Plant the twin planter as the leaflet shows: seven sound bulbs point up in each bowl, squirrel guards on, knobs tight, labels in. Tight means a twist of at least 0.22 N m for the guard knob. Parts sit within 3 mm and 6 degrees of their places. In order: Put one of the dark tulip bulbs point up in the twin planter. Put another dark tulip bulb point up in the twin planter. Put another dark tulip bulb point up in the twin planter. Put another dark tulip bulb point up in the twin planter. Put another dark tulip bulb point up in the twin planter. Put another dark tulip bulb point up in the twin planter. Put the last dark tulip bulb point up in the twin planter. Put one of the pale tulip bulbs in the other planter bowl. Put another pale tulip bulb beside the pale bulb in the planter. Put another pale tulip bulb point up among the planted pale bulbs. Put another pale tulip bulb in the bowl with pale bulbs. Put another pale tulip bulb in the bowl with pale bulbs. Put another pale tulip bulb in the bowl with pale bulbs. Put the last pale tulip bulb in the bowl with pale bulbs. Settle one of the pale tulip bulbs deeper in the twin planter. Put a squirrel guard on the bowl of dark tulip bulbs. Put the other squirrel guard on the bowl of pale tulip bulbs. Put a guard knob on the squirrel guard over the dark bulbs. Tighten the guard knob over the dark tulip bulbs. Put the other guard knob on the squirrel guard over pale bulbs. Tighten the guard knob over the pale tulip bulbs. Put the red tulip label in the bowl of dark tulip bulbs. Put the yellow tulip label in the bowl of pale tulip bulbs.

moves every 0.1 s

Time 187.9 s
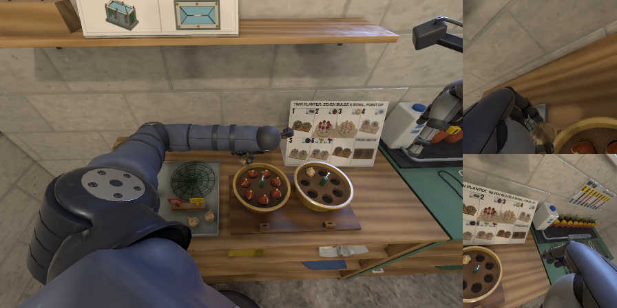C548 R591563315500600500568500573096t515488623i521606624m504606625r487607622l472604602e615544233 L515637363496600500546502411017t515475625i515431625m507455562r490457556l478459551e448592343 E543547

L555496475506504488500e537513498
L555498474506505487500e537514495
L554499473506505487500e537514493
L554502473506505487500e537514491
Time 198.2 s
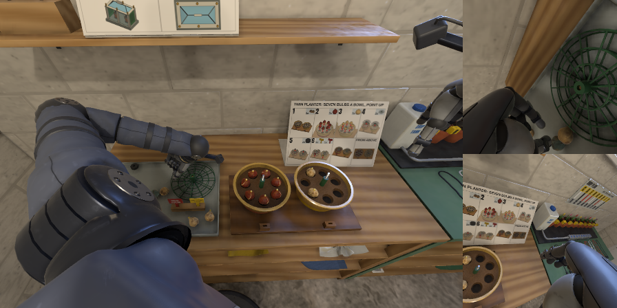C548 R591563314500600500568500573096t515488623i521606624m504606625r487607622l472604602e616544233 L445651355450580466531480407003t515466624i515439626m506456574r490460566l478461560e408567331 E543547

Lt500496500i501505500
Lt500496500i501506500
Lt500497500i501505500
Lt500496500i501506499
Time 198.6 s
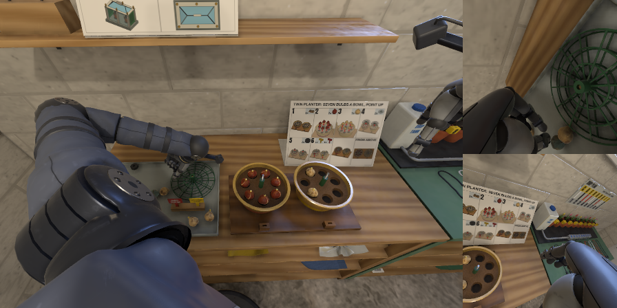C548 R591563315500600500568500573096t515488623i521606624m504606625r487607622l472604602e615544233 L445651355450580466531480407000t515461624i516446626m506456574r490460566l478461560e408567331 E543547

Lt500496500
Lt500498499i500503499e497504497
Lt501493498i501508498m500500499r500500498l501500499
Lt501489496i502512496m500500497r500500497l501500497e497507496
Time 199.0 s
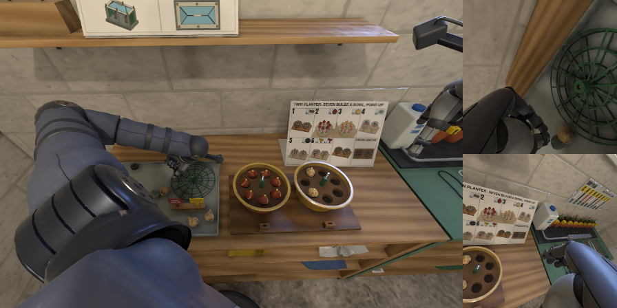C548 R591563315500600500568500573096t515488623i521606624m504606625r487607622l472604602e615544233 L444651355450580466531480407000t515459624i517448626m506456574r490460566l479461559e407568330 E543547

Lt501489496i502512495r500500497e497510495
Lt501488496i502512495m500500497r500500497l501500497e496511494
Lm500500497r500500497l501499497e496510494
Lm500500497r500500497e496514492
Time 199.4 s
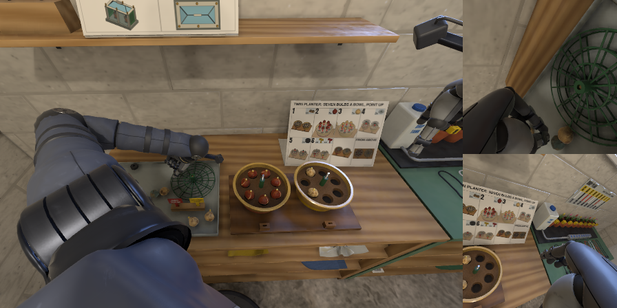C548 R591563314500600500568500573096t515488623i521606624m504606625r487607622l472604602e615544233 L445651355450580466531480407000t515459624i517449625m506456570r490460562l479461555e406572328 E543547

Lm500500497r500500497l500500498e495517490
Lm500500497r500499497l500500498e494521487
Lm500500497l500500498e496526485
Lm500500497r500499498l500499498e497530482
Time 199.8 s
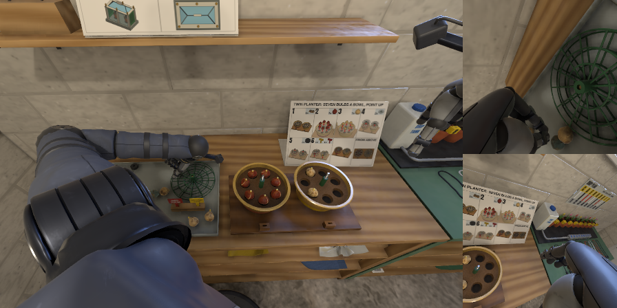C548 R591563315500600500568500573096t515488623i521606624m504606625r487607622l472604602e615544233 L445651355451580466531480407000t515459624i517449625m506456566r490459558l479460553e404581323 E543547

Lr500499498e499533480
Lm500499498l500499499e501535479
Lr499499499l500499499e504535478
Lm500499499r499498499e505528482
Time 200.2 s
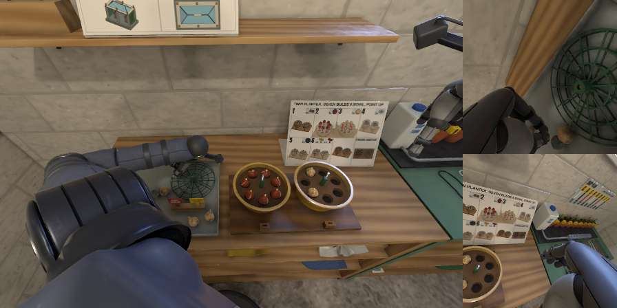C548 R591563314500600500568500573096t515488623i521606624m504606625r487607622l472604602e615544233 L445651355451580466531480407000t515459624i517449625m506455563r490458556l478459551e404595314 E543547

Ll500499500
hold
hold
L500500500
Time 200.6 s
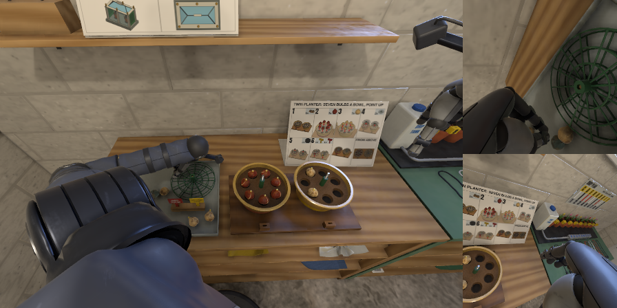C548 R591563315500600500568500573096t515488623i521606624m504606625r487607622l472604602e615544233 L445651355450580466531480407000t515459624i517449625m506455563r490457556l478458551e405599311 E543547

L496501499503496499500t501493497i501508497m500500501r500500501
L491503497505490498500t501507500i499493501m500501505r500502504l501502503
L485509494508486498500t500522501i498478501m500502510r500502508l501501505
L480514493510483498500t500525501i498478500m500501509r500502508l501502507
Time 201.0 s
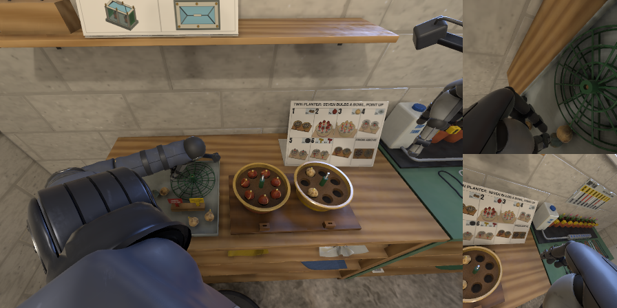C548 R591563315500600500568500573096t515488623i521606624m504606625r487607622l472604602e615544233 L441653354456583466542486411002t515466624i516441626m506456568r490459560l479460554e403600307 E543547

L477518492510482498500t500519500i499480499
L478520493510483499500m500500502l500501503
L482519494509485500500m500500501r500500501
L488516495508488501500l500500501
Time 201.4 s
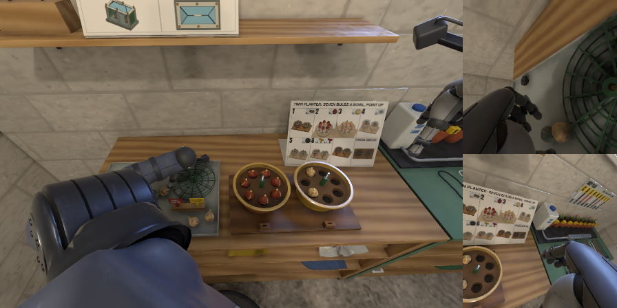C548 R591563315500600500568500573096t515488623i521606624m504606625r487607622l472604602e616544233 L433661351467589469563497423031t515485624i515422625m506457574r490460565l478461559e402605298 E543547

L494509497505493501500
L498503499
hold
hold
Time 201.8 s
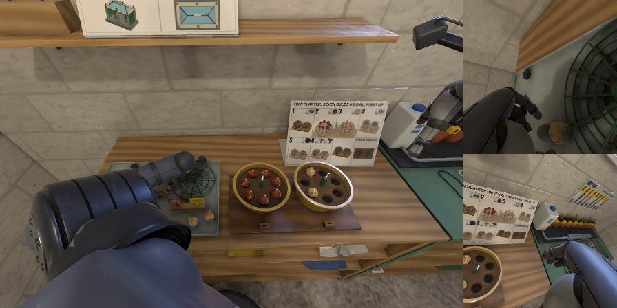C548 R591563315500600500568500573096t515488623i521606624m504606625r487607622l472604602e615544233 L431663351468590471568500427031t515485624i515422625m506457574r490460566l478461560e402606296 E543547

L500496501500497499500
L499494501501495498500
L499499501502494498500
L499504500502493498500
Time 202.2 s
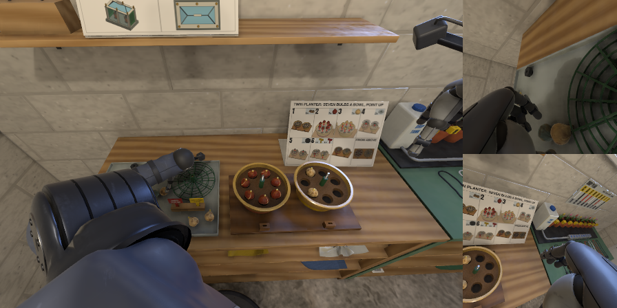C548 R591563315500600500568500573096t515488623i521606624m504606625r487607622l472604602e615544233 L431663351472591470573500432031t515485624i515422625m506457574r490460566l478461560e402607295 E543547

L499504500
hold
hold
hold
L500509500500499500500
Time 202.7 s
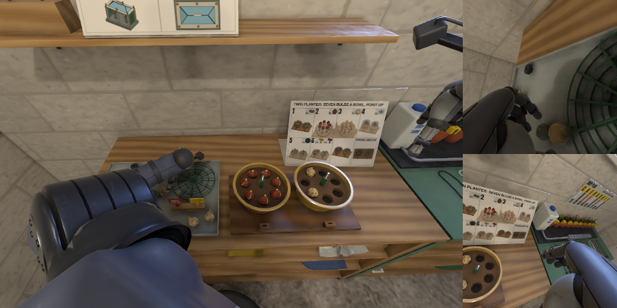C548 R591563315500600500568500573096t515488623i521606624m504606625r487607622l472604602e615544233 L431663351474592470575500434031t515485624i515422625m506457574r490460566l478461560e403608294 E543547

L500518500
L500520499501499500500
L500517500
L500510500
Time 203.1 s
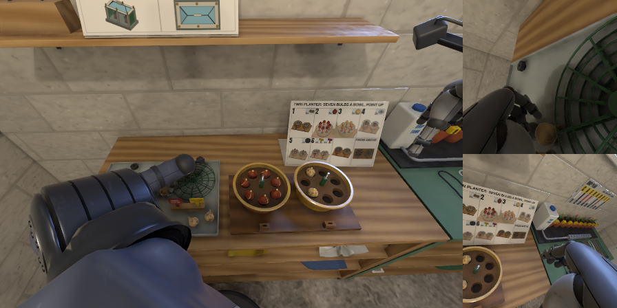C548 R591563314500600500568500573096t515488623i521606624m504606625r487607622l472604602e615544233 L431671351474592470576500435031t515485624i515422625m506457574r490460566l478461560e405611293 E543547

L500503500
hold
hold
Lt500494500i500505500
hold
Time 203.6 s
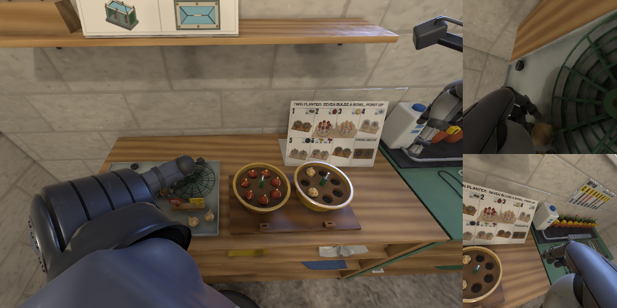C548 R591563315500600500568500573096t515488623i521606624m504606625r487607622l472604602e615544233 L431672351474592470576500435027t515482625i515424625m506457574r490460566l478461560e405612293 E543547

Lt500495500
Lt500496500i500504500
Lt500496500i500504500
Lt500496500i500504500
Lt500495500i500504500
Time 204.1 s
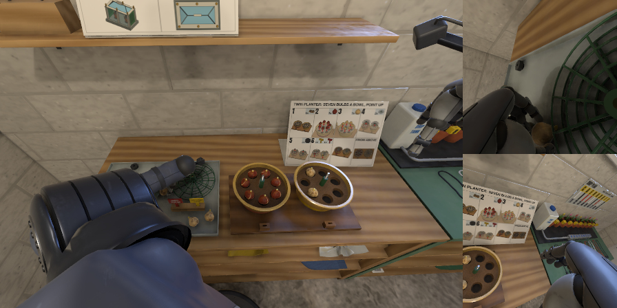C548 R591563315500600500568500573096t515488623i521606624m504606625r487607622l472604602e615544233 L431672351474592470576500435019t515477625i515429625m506457574r490460566l478461560e405612293 E543547

Lt500495500i500504500
Lt500495500i500504500
Lt500497499i500503499
Lt500493498i501508498m500500497r500500497l501500497
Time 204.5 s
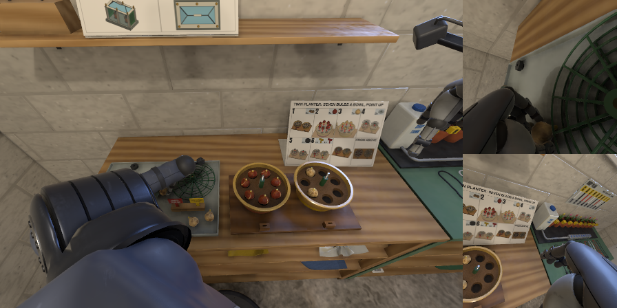C548 R591563315500600500568500573096t515488623i521606624m504606625r487607622l472604602e615544233 L431672351474592470576500435016t515474625i515431625m506457574r490460566l478461559e405612293 E543547

Lt500492498
Lt501491498i501509498m500500497r500500497
Lm500500497r500500497l501500498
L500495500t501491498m500500497l501500498
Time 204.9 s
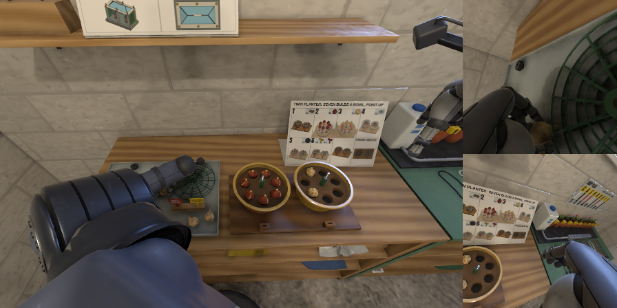C548 R591563315500600500568500573096t515488623i521606624m504606625r487607622l472604602e615544233 L431672351474592470576500435014t515473624i515432625m507456569r490460562l479461556e405612293 E543547

L500485500500500499500i501509498m500500497r500500497l500500498
L498482502502501497500m500500497r500499497l500500498e490490499
L496487506505504494500m500500497l500500498
L492492512508506490500t500490498i501510498m500500497r500499497l500499498
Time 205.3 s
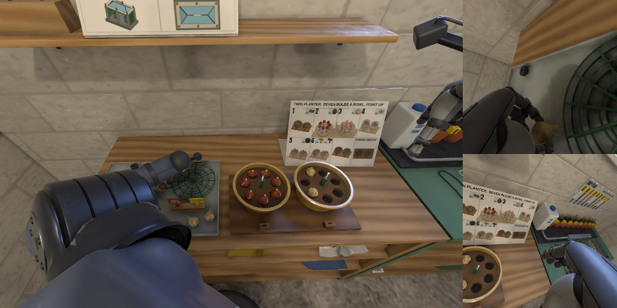C548 R591563314500600500568500573096t515488623i521606624m504606625r487607622l472604602e615544233 L429666353479595476573499432014t515473624i515432625m507456566r490459559l479461553e402608292 E543547

L489495518511507487500m500500497l500499498
L487496522512508486500i501511498m500499498r500499498
L486497524513509485500t501489497l500499499
L485499525513509485500m500499499r500499499
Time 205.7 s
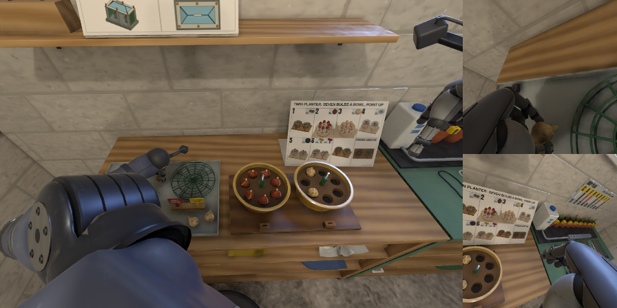C548 R591563315500600500568500573096t515488623i521606624m504606625r487607622l472604602e615544233 L425665364498600494564496423015t515473624i515432625m507455563r490458556l478459551e396604282 E543547

L485500524513508485500i502511497r500498499l500499499e493494479
L486501523512508486500e494494482
L486502522512508486500e496496486
L488504518511507487500e498498489
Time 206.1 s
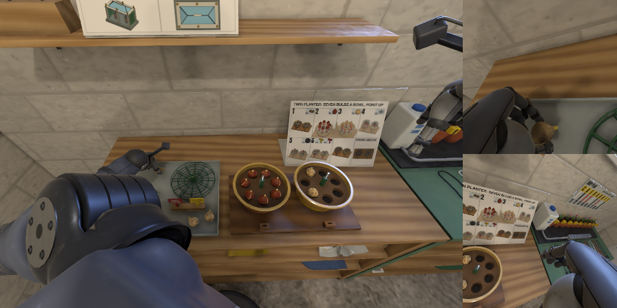C548 R591563315500600500568500573096t515488623i521606624m504606625r487607622l472604602e615544233 L420665374519598510554498416015t515473624i516432625m507455562r490457556l478458551e393601275 E543547

L491506513510506489500e498498492
L494505508508504492500
L497503503
hold
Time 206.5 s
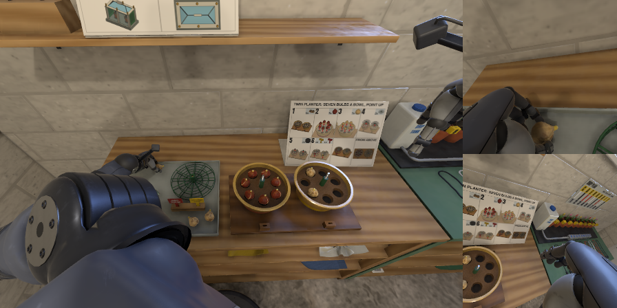C548 R591563315500600500568500573096t515488623i521606624m504606625r487607622l472604602e615544233 L418667377529594517549500413015t515473624i516432625m507455562r490457556l478458551e393601273 E543547

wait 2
L500500500
L500502500
L500506501
L500510501
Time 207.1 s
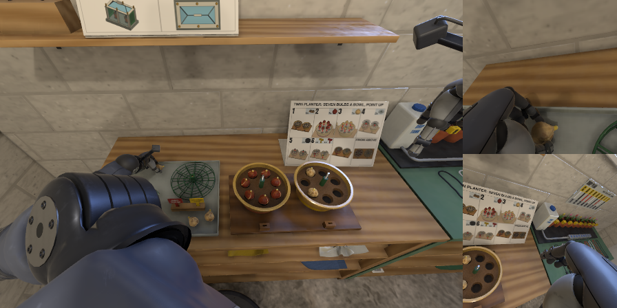C548 R591563315500600500568500573096t515488623i521606624m504606625r487607622l472604602e615544233 L418668378529594517549500413015t515473624i516432625m507455562r490457556l478458551e393602273 E543547

L500510500
L500507499
hold
hold
